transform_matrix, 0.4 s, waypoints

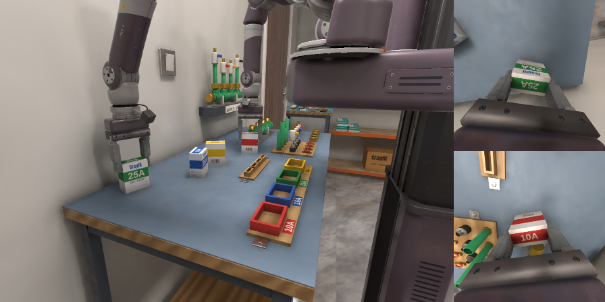R 349 -281 917, 0 0 -100, 95 31 0, 65. L 522 176 917, -1 0 -100, 37 93 0, 65. Base. Camera 56 609 1121, 39 -88 -28, -91 -41 0
right matrix: -0.312 0.950 -0.005 0.349 0.950 0.312 0.001 -0.281 0.002 -0.004 -1.000 0.917; gripper: 0.065
left matrix: -0.930 0.366 -0.005 0.522 0.366 0.930 0.000 0.176 0.005 -0.002 -1.000 0.917; gripper: 0.065
base: 0.000 0.000 0.000

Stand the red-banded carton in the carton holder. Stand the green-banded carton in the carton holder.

right matrix: -0.313 0.950 -0.004 0.349 0.950 0.313 0.000 -0.281 0.001 -0.004 -1.000 0.938; gripper: 0.063
left matrix: -0.931 0.366 -0.004 0.522 0.366 0.931 -0.001 0.176 0.003 -0.002 -1.000 0.939; gripper: 0.064
